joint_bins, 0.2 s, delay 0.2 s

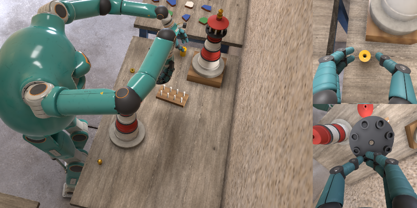R joints 114 47 -78 86 108 -94 23, 490 -74 325, 0 0 -100, 75 66 0, 4, tips 0 -12 145, 12 10 147, -12 9 146. L joints 52 53 -31 70 -115 56 -94, 661 359 75, 54 -18 -82, -32 -95 0, 50, tips 0 34 146, 12 -33 147, -12 -33 147. Torso joints 469. Base. Camera 326 -1026 1504, 9 57 -82, 100 -9 4

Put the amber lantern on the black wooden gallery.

136 147 136 151 143 120 115 0 128 128 128 128 128 128 128 128 128 128 128 128 129 128 128 128 101 128 128 128 128 128 128 128 128 128 128 128 128 128
